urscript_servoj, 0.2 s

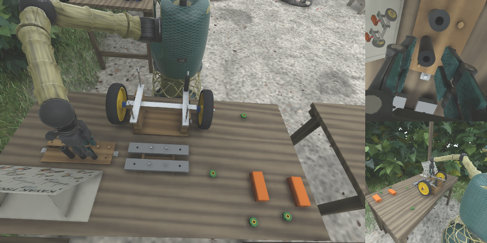R joints 131 50 42 87 -64 -78 -60, 800 -441 107, -1 0 -100, -100 10 1, 38. Torso joints 444. Base. Camera 1142 -130 768, -57 11 -82, 9 99 8
servoj([2.2882, 0.8649, 0.7273, 1.5267, -1.1099, -1.3646, -1.0527])
rq_move(169)
set_torso([0.444])
set_base([0.000, 0.000, 0.0000])

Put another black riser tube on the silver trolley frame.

servoj([2.2669, 0.8732, 0.7350, 1.5353, -1.1272, -1.3491, -1.0438])
set_base([0.000, 0.000, 0.0001])
